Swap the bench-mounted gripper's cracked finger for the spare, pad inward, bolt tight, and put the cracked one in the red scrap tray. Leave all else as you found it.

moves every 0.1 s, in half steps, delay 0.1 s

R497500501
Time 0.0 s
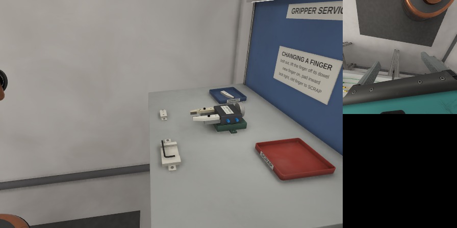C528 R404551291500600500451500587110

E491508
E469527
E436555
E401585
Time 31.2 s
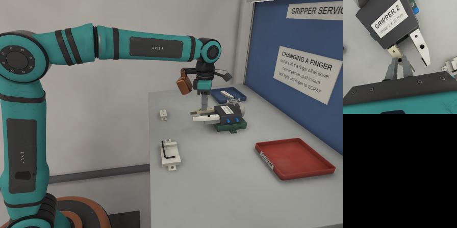C528 R529591427500600500456500410015

R497502499500650500500
R497500500500650500500
R497500500500650500500
R498500499501650498500
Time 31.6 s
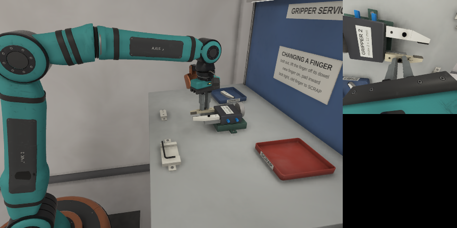C528 R529591427499600500404499472015

R498500499501650498500
R498500500500650498500
R498500500500650500500
R497502499500650500500
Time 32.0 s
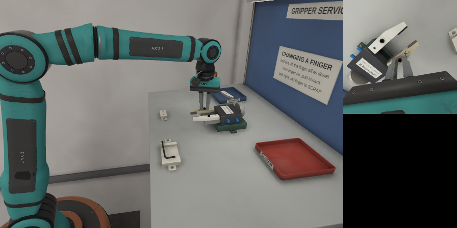C528 R529591427500600500415500553015

R497502499500650500500
R497502500500650500500
R497500501500650500500
R498500499500650500500
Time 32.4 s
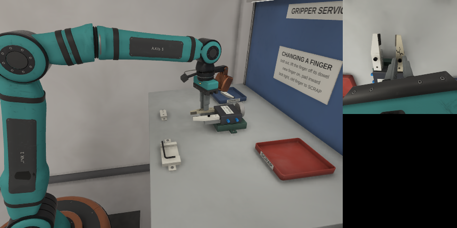C528 R529591427500600500482500598015

R498500500500650500500
R498500500498650500500
R498500500498650500500
R498500501498650501500
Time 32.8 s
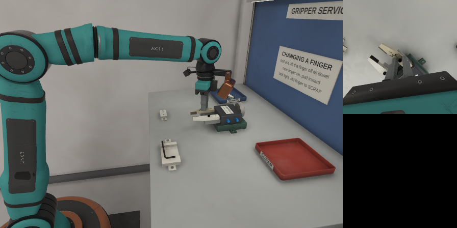C528 R529591427500600500560500580015

R497502500500650500500
R498502499500652500500
R498502499500652500500
R498500499500650500500
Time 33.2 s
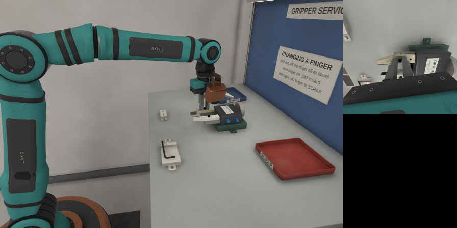C528 R529591427500600500600500508015

R498500500500650500500
R498500500500642500500
R498500501500604500500
hold
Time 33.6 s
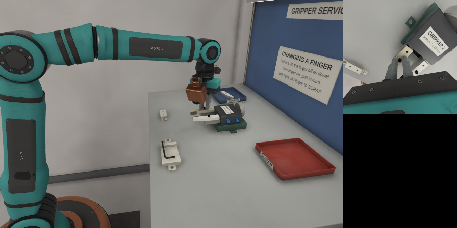C528 R529591427500600500577500436015

R497500500500522500500
hold
hold
hold
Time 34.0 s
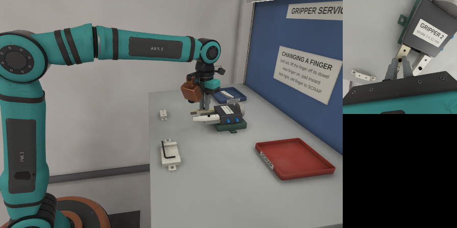C528 R529591427500600500570500429015

hold
R499502499499484501485
R499502499499464501500
R499502499499426501500
R497502500501390501500
R498500501501366502500
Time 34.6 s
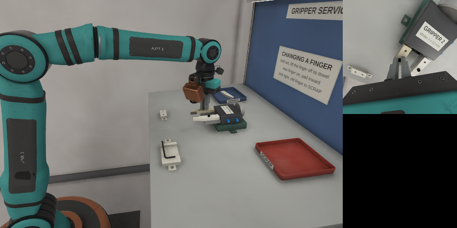C528 R529591427500600500585500447009

R498500501502354499500
R498500501502352499500
R498500500502350498500
R498500500500350498500
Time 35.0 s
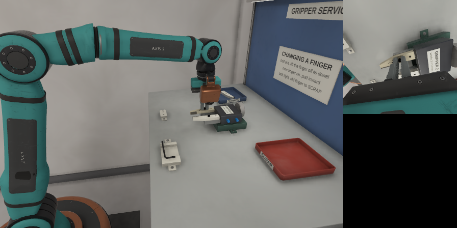C528 R529591427499600500597501524009

R498500499501350498500
R497500501500350500500
R497500500500350500500
R497500499500350500500
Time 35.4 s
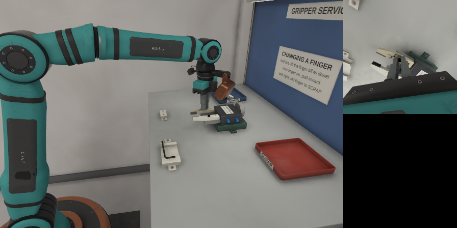C528 R529591427500600500548501588009

R496500500503350501500
R496500499502350502500
R496500500502348502500
R496500499502348500500
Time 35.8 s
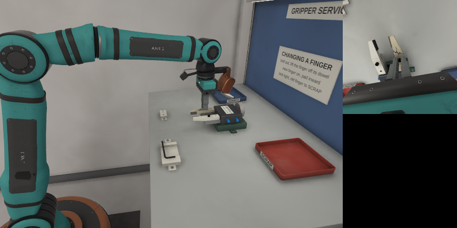C528 R529591427500600500467500594009

R496500498500350500500
R497500498500350500500
R496500498500350500500
R496500497501350502500
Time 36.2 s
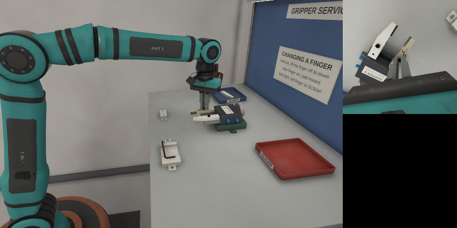C528 R529591427500600500408500539008

R498500499501350502500
R498500498500350502500
R498500498500350500500
R499500497500350500500
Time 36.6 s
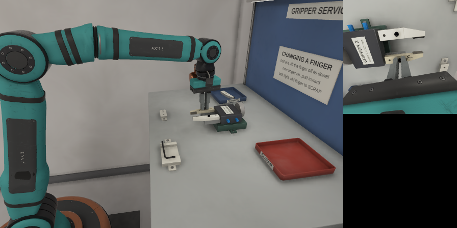C528 R529591427500600500409500458008

R498500499500350500500
R499500499500350500500
R499500498500358500500
R499500498500396500500
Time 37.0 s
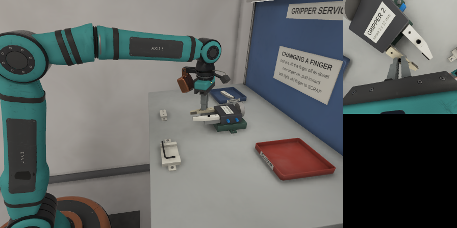C528 R529591427499600500470500404008

R498500498500440500500
hold
hold
hold
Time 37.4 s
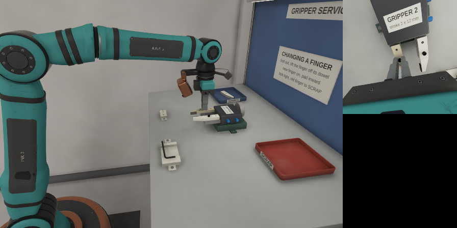C528 R529591427499600500506500400008

hold
R498500498498516498510
R498500498498536500507
R498500500498576500500
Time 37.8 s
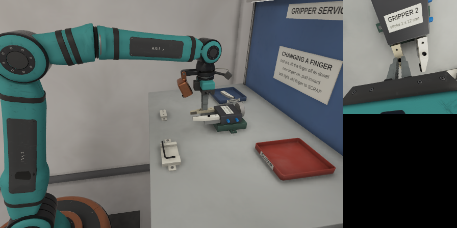C528 R529591427499600500503500400018

R498502502500610500500
R498502500500636500500
R498502501499646498500
R499500498500650500500
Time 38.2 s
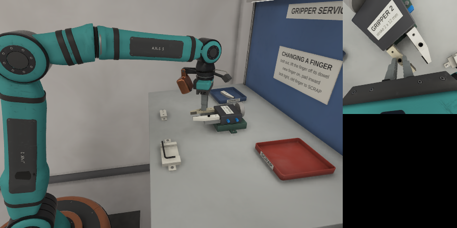C528 R529591427499600500447499415015

R497500500500650500500
R498500499500650500500
R497500501498650499500
R498500499498650499500
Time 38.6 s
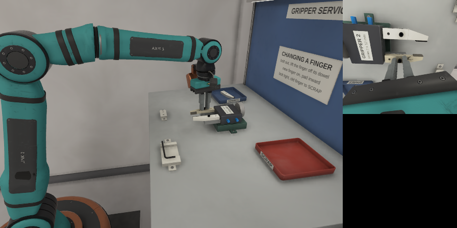C528 R529591427499600500402499482015

R498502500500650498500
R498502500500650498500
R497502499499650498500
R498500501500650500500
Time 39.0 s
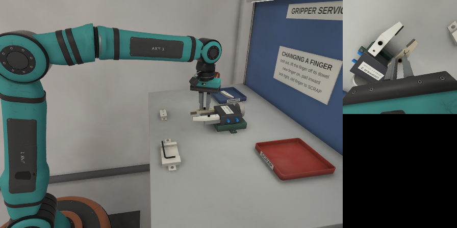C528 R529591427499600500421500561015

R497500500500650500500
R497500501500650500500
R498500499498650499500
R498500500498650500500
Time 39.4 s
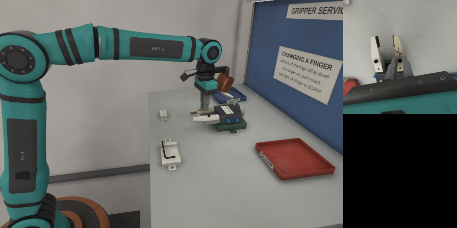C528 R529591427499600500492499600015

R498500500498650500500
R498500500498650500500
R498502501500650500500
R497502500499650498500
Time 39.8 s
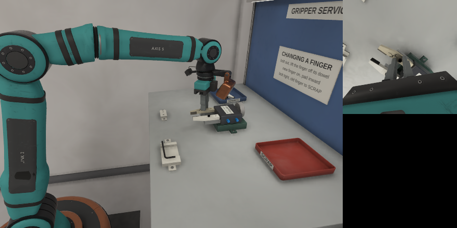C528 R529591427499600500568500573015

R497502500498652499500
R498500499498652499500
R498500499500650500500
R498500500500650500500
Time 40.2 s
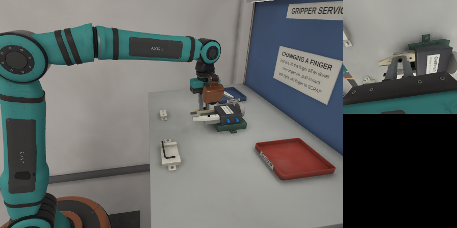C528 R529591427500600500600500498015

R498500500500642502500
R498500501501604502500
R500502500500560500500
R499502498500522500500
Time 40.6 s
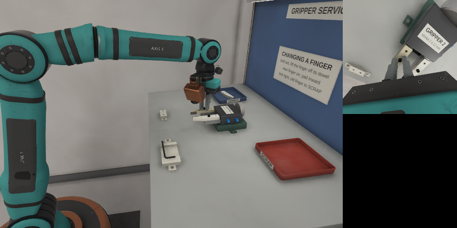C528 R529591427500600500574500432015

hold
R497500500
hold
hold
hold
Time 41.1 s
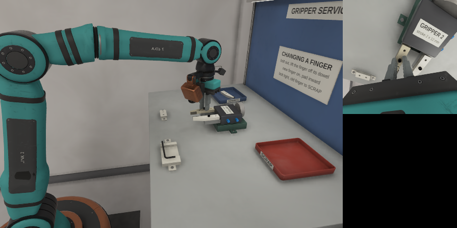C528 R529591427500600500570500429015

hold
R499500501
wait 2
R497500500500486500485
R496500499500464500500
R496500499500426500500
R496500498500390500500
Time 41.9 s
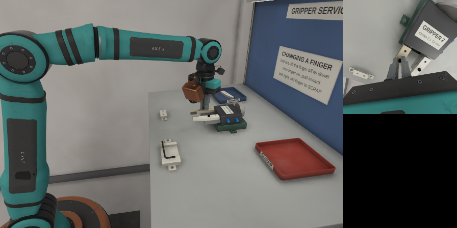C528 R529591427500600500581500441009

R497500500500366500500
R497500499500354500500
R496500499500350500500
R496500500500350498500
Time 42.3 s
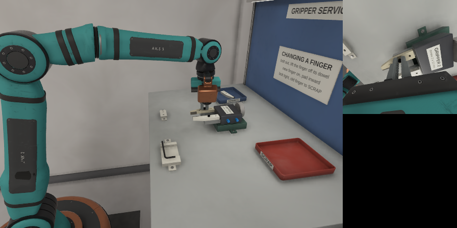C528 R529591427499600500599501513009

R496500499500350498500
R496500499500350500500
R497500501500350500500
R497500500501350501500
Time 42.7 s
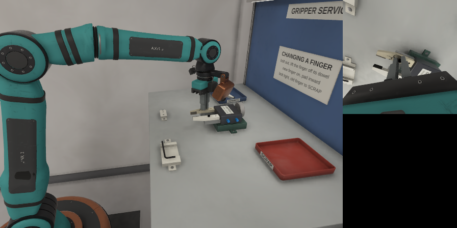C528 R529591427500600499557500582009

R497500499501350502500
R497500499500348500500
R496498501500348500500
R496498500502350500500
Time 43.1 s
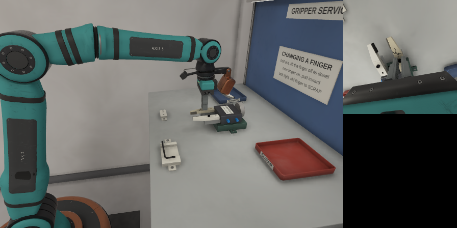C528 R529591427500600499477501597009

R496498499502350500500
R497498501502350501500
R497498500500350500500
R497498500500350500500
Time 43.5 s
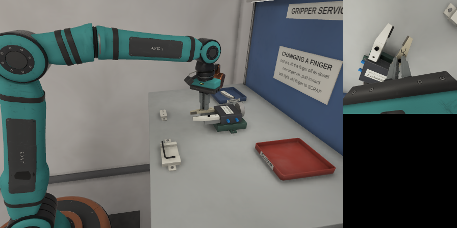C528 R529591427500600500412500548009

R496498500500350500500
R496498501500350500500
R496498500500350502500
R496498500500350502500
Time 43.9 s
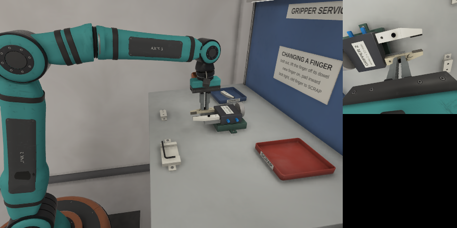C528 R529591427501600500405501468009

R496498501499350502500
R496498500500350500500
R497498500500350500500
R496498501498356501500
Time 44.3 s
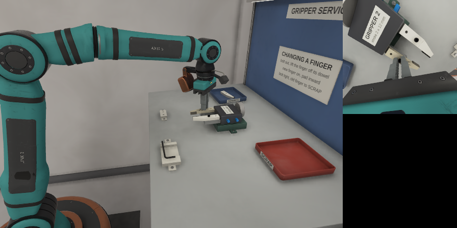C528 R529591427500600501460501408009

R496498500498396501500
R496498501498440500500
hold
hold
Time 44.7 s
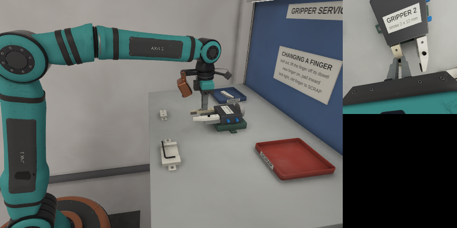C528 R529591427500600500505500400009

hold
hold
R496498500500516500510
R496498500500538500506
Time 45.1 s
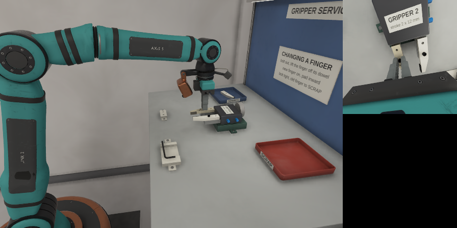C528 R529591427500600500505500400019

R498500500500576500500
R498502500500610500500
R498502500500636500500
R498500499500646500500
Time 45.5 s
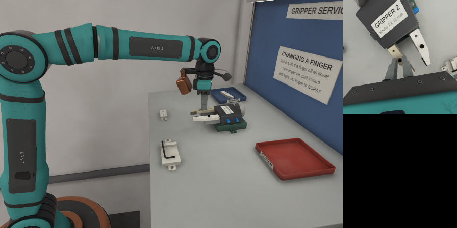C528 R529591427500600500456500410015

R497500499500650500500
R499502498502650499500
R498502499501650498500
R498500499501650498500
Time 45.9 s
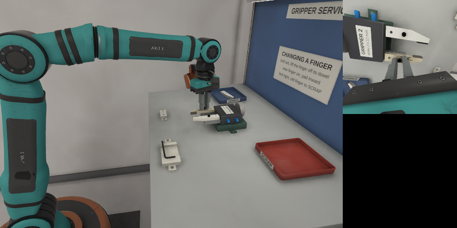C528 R529591427500600500404500472015

R498500499500650500500
R498500502500650500500
R498500500500650500500
R498500501500650500500
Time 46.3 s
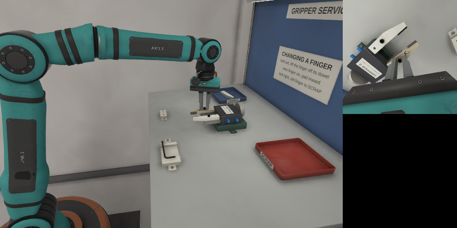C528 R529591427500600500415500553015

R497500499499652498500
R497500500499652499500
R497500501498650499500
R498500499500650500500
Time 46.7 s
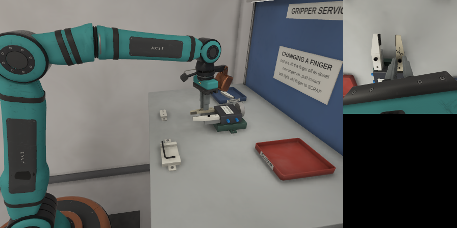C528 R529591427500600500482500598015

R498500500500650500500
R498502500500650500500
R498502500500650498500
R498502501499650498500
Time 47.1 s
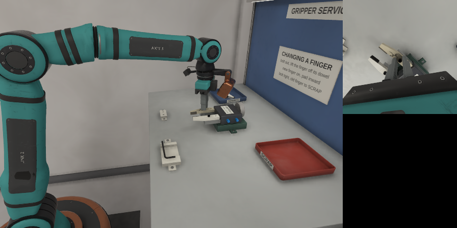C528 R529591427500600500561500579015

R497500500499650498500
R497500500500650500500
R498500499500650500500
R498500499500650500500
